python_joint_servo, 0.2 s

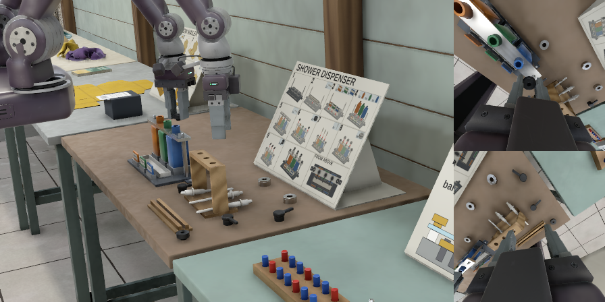R joints 33 26 27 93 0 35 -2, 394 -407 211, 0 0 -100, -52 -85 0, 62. L joints -34 31 33 80 1 35 70, 414 -58 174, 0 -2 -100, 60 -80 2, 26. Torso joints 803. Base. Camera -172 -1864 615, 35 89 -28, 92 -39 -7
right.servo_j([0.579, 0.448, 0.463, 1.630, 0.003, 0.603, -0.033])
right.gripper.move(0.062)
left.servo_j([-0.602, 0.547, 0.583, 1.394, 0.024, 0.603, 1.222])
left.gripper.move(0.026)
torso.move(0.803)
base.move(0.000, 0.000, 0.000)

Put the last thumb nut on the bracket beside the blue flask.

right.servo_j([0.579, 0.448, 0.463, 1.630, 0.002, 0.602, -0.033])
left.servo_j([-0.489, 0.461, 0.634, 1.499, 0.009, 0.538, 1.287])
left.gripper.move(0.000)
